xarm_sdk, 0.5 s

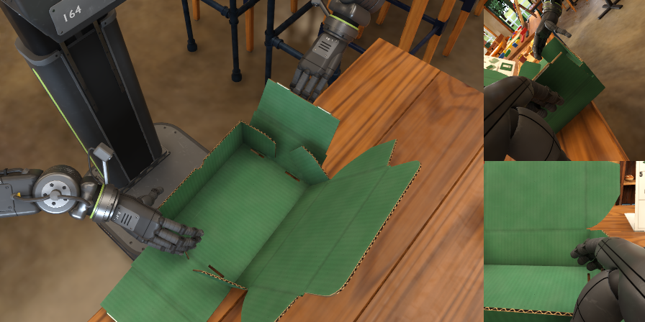R 407 -141 853, 18 71 -68, 98 -14 12, 81, tips 12 -22 97, 17 101 97, 4 101 98, -11 101 95, -24 98 78. L 418 202 889, 0 -14 -99, -4 99 -14, 81, tips 13 11 103, 18 -89 104, 3 -90 105, -11 -90 102, -24 -87 86. Base. Camera 702 -281 1532, -36 37 -86, 74 67 -2
right.set_servo_cartesian([406.8, -140.7, 853.1, 170.0, -46.0, 89.2])
right.set_gripper_position(850)
right.move_thumb(12.4, -21.8, 97.1)
right.move_index(17.5, 100.5, 97.2)
right.move_middle(3.7, 101.2, 98.2)
right.move_ring(-10.5, 100.9, 95.2)
right.move_little(-24.0, 98.2, 77.6)
left.set_servo_cartesian([417.8, 202.0, 888.6, -171.8, -0.2, -177.9])
left.set_gripper_position(850)
left.move_thumb(13.0, 10.7, 103.1)
left.move_index(17.5, -89.1, 104.2)
left.move_middle(3.3, -90.1, 105.3)
left.move_ring(-10.7, -89.6, 101.9)
left.move_little(-23.6, -87.0, 86.3)
base.move(0.0, 0.0, 0.0)

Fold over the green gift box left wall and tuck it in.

right.set_servo_cartesian([420.1, -144.9, 899.5, 181.6, -43.7, 84.6])
right.move_thumb(11.7, -21.6, 97.0)
right.move_index(17.4, 100.8, 97.5)
right.move_middle(3.7, 101.4, 98.2)
right.move_ring(-10.6, 100.3, 95.9)
right.move_little(-24.0, 97.3, 78.5)
left.set_servo_cartesian([417.8, 202.0, 888.8, -171.8, -0.2, -177.9])
left.move_thumb(13.0, 10.7, 103.2)
left.move_index(17.4, -89.0, 104.6)
left.move_middle(3.2, -90.1, 105.3)
left.move_ring(-10.6, -89.3, 102.1)
left.move_little(-23.4, -87.6, 86.3)
